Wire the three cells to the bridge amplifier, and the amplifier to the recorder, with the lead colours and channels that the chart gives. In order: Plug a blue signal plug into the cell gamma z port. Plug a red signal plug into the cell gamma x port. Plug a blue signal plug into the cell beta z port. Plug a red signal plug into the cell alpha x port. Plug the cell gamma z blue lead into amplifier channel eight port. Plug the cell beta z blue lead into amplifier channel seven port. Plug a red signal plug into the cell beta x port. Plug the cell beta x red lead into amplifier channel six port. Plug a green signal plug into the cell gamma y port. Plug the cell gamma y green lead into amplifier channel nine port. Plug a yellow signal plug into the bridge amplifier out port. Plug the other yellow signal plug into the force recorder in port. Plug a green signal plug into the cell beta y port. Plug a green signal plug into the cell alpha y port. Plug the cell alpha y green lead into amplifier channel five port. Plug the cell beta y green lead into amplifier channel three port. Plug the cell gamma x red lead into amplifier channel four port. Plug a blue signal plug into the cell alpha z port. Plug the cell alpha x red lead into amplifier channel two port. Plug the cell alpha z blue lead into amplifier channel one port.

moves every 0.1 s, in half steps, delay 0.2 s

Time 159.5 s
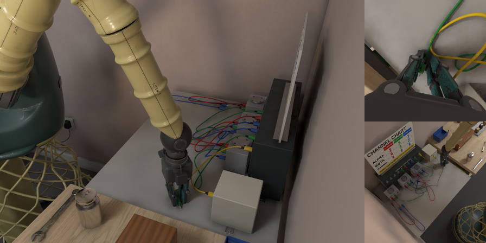C533 R497671408501600500594499533020e446504400

hold
R497498503
hold
hold
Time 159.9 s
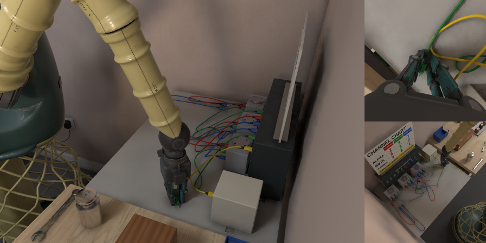C533 R496671408501600500595499531020e446504401

R498500501500502500500
R496498501500504500500
R493498504500506500500
R492498507
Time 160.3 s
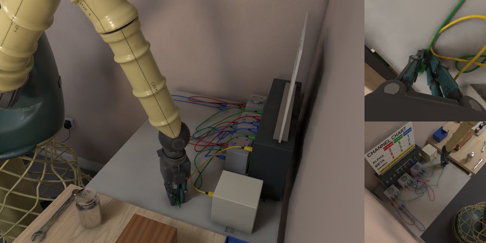C533 R495671408501600500595499530020e446504401

R497500505
hold
hold
hold
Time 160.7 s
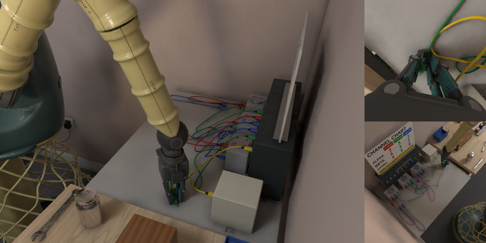C533 R494671409501600500596499528020e446503402

hold
hold
R502494490
R506488479
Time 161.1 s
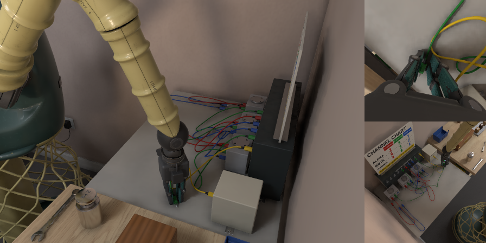C533 R494671409501600500596499528020e446503402

R506470482e469488474
R500450494500502500500e459474483
R496436514500508500500e456462504
R493434532498514501500e461456525
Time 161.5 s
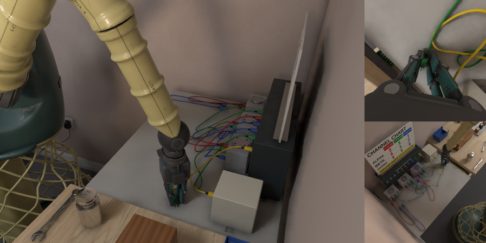C533 R495667406501600500596499528020e440500398

R489442552498522501500
R487450564500528500500
R488458569500530500500
R487462564501528502500
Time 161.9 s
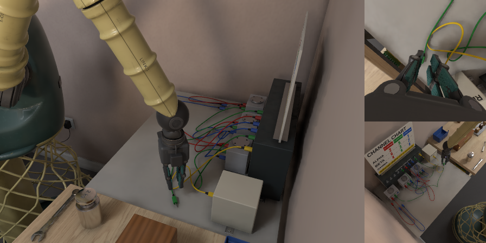C533 R494654414501600499599499515020e433491408

R488472547501522502500
R493480529500514500500
R497490515
R500496506501502502500
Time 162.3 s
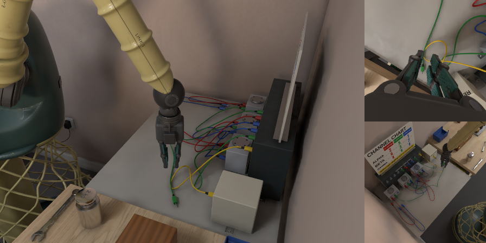C533 R492647425501600499600499498020e431486417

hold
hold
hold
hold
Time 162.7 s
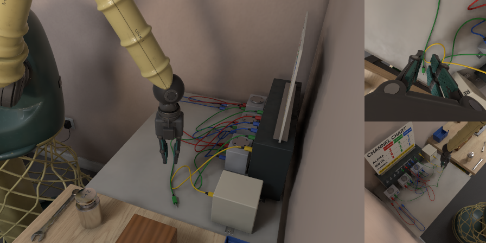C533 R491645427500600500600500495020e430485419

R500510516500502500500e512504508
R500522531500504500497e525510523
R503538553500504500500e539516546
R503550568499506498497e552524561
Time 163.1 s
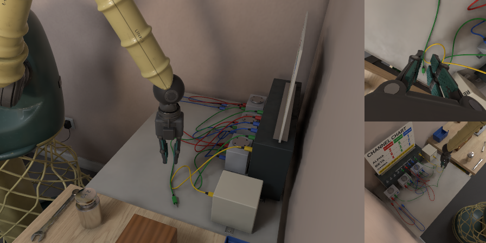C533 R491646428500600500600499495020e431485419

R500564568499506498500e563534564
R501572557500506500500e566542559
R502568533e558544540
R500558513
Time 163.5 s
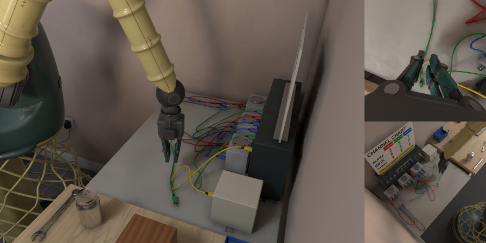C533 R492657441501600499600499491015e442490431

R498542501
R499528498
R500512500502500499500
R500502500
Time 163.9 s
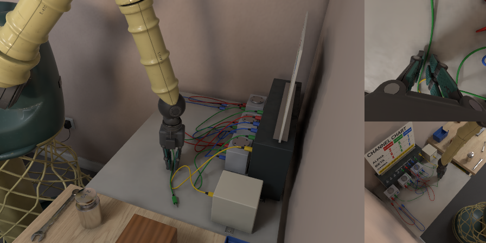C533 R493669445500600499599500489015e453499438

hold
hold
R500500500500500500485
hold
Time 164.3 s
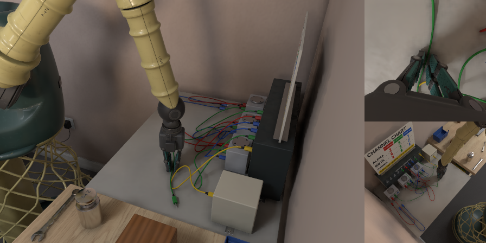C533 R493671445501600500599499489015e454500437

hold
hold
hold
hold
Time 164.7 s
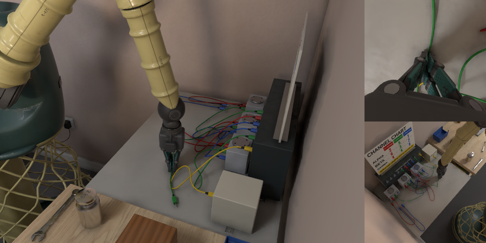C533 R493671445501600500599499489003e454500437

R502488511
R501480523
R502480536
R501488544
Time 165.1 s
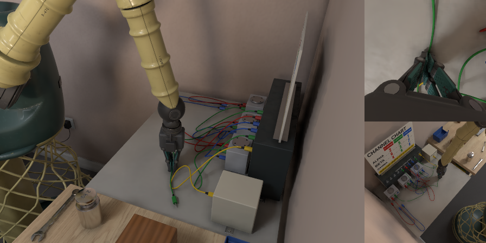C533 R493670445501600500599499489003e453500437

R503494550
R505498551
R506498553
R506498553
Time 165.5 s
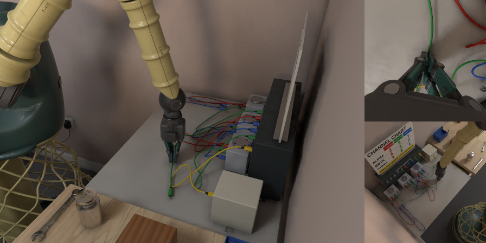C533 R493667454501600500599499489003e452498445

R504498554
R503500553e500504531
R503500553e502504530
R503496550e498502531
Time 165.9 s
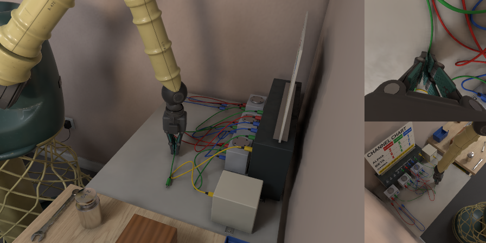C533 R495667466501600500599499489003e452498453

R498484547e488490526
R488470539e474480519
R474458531e462468511
R460458521e456464507
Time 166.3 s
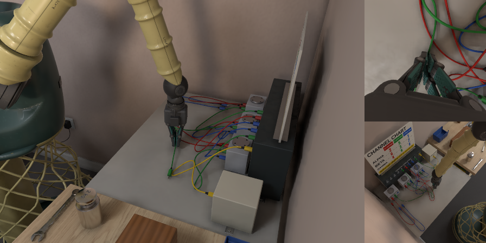C533 R495666476501600499599499489003e451498460

R449478520e465474514
R443502523e480490525
R453522519e496504530
R468530512e511514525
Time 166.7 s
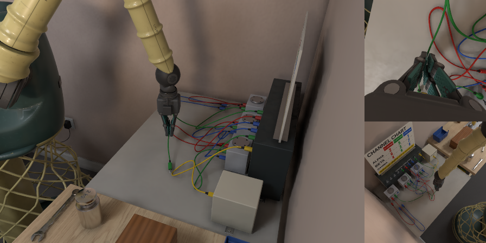C533 R486659483501600500599499489003e442491466

R482534507e521522519
R491536502e527524516
R496536501e527526513
R498530501e523524512
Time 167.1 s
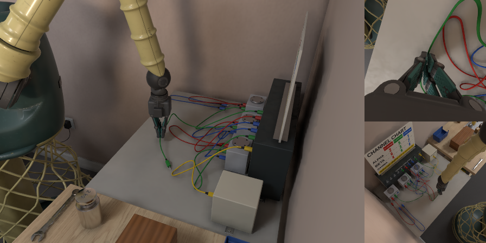C533 R480665485501600500599499489003e446495470

R500518500e512514508
Re504504502
hold
hold
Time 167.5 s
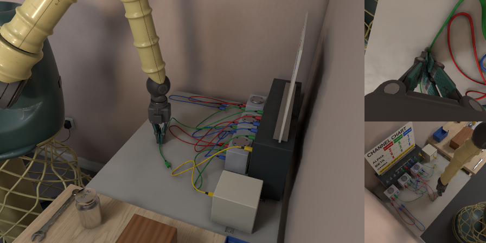C533 R480671485501600500599499489003e449498472

hold
R500500500500500500516
hold
hold
hold
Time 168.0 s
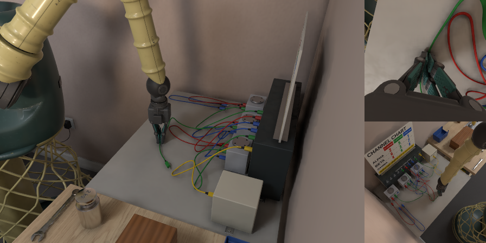C533 R480671485501600500599499489005e449498472

R500490500
R500474500
R502458487500496500500
R505448466500492500500
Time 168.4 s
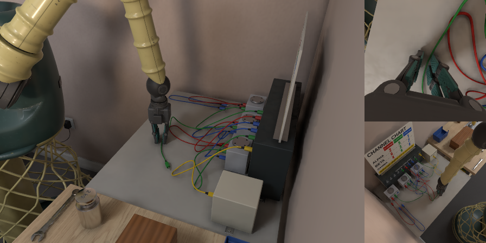C533 R480669485501600500599499489020e447496471

R512450443500486500500e473466428
R519460421500480500500e483474409
R521466408498476501500e486482401
R521468405498474501500e482484399
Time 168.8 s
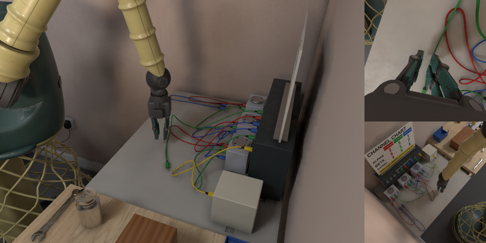C533 R481660478501600500600499495020e442490462

R521466405499474498500e478486400
R523466404499476498500
R523468407498476501500
R520470412498478501500
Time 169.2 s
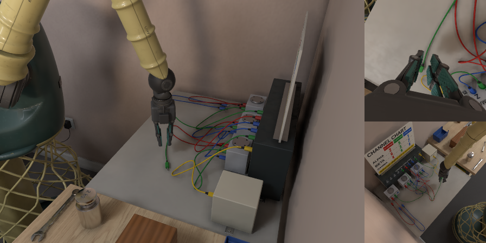C533 R486652455501600500599499516020e436486433

R517474428499482498500e472498427
R511480448499486498500e479500447
R507490471497492500500e488502474
R504496489e496500493
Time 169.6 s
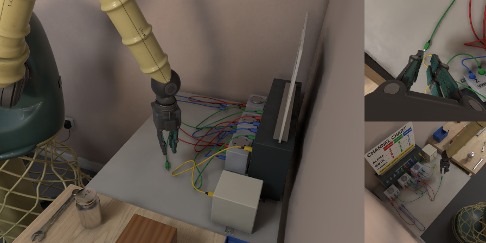C533 R489647439501600501596499529020e432486419

Re501500504
hold
hold
R496508514500506500500
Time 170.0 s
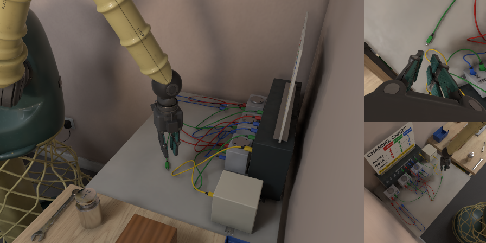C533 R490646436501600500595499532020e430486415

R492518531500514500500
R489530552500522500500
R487540564500528500500
R487558559500528500500
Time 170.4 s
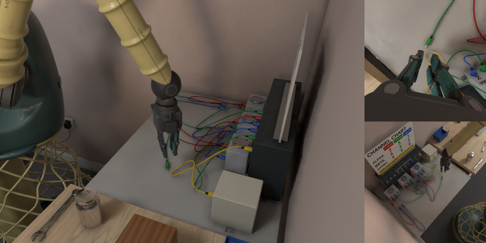C533 R489648438501600500596499528020e432486419

R490572543500520500500
R493574522500510500500
R497566505
R498548501
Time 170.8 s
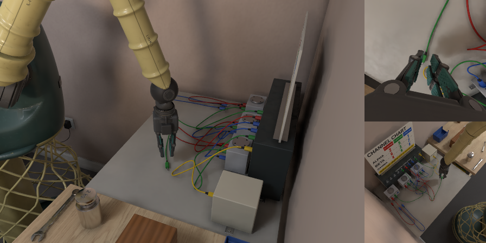C533 R487659450501600499600499510020e443491438

R500530500
R500514500
hold
R500500500502500499490
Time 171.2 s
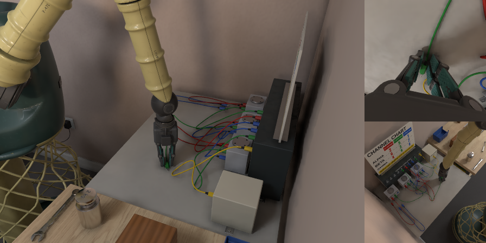C533 R487671451501600499600499508020e452498443

R500500500500500500490
R500500500500500500483
hold
hold
